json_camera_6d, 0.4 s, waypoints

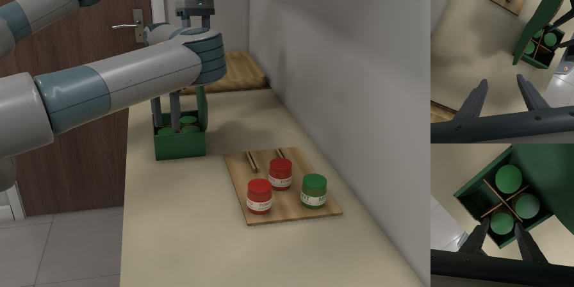R -142 -55 1262, 3 88 47, 81 26 -53, 58. L -55 -297 1410, 7 97 24, -73 21 -66, 66. Base. Camera 1455, -2 -88 -47
{"right": {"position": [-0.142, -0.055, 1.262], "rotation": [0.589, -0.391, 0.707, 0.808, 0.258, -0.531], "gripper": 0.058}, "left": {"position": [-0.055, -0.297, 1.410], "rotation": [0.685, 0.132, -0.716, -0.725, 0.212, -0.655], "gripper": 0.066}, "base": [0.000, 0.000, 0.000]}

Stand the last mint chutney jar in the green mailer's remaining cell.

{"right": {"position": [-0.098, -0.079, 1.175], "rotation": [0.749, -0.330, 0.575, 0.662, 0.336, -0.670], "gripper": 0.064}, "left": {"position": [-0.055, -0.297, 1.409], "rotation": [0.685, 0.132, -0.716, -0.725, 0.212, -0.655], "gripper": 0.066}, "base": [0.000, 0.001, 0.000]}
